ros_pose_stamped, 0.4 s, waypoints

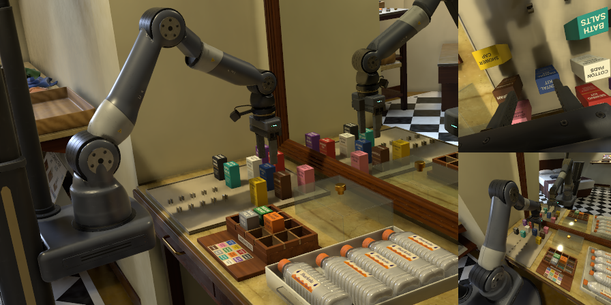R 567 9 116, -1 -1 -100, 7 100 -1, 62. Base. Camera -308 -1479 700, 43 85 -31, 87 -48 -10
pose: {position: {x: 0.5673, y: 0.0091, z: 0.1156}, orientation: {x: -0.035, y: -0.999, z: 0.004, w: 0.003}}
gripper: {position: 0.0624}
base: {forward: 0.0000, left: 0.0000, turn_left: 0.000}

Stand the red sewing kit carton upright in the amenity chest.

pose: {position: {x: 0.6613, y: 0.1189, z: 0.1082}, orientation: {x: -0.036, y: -0.999, z: 0.001, w: 0.001}}
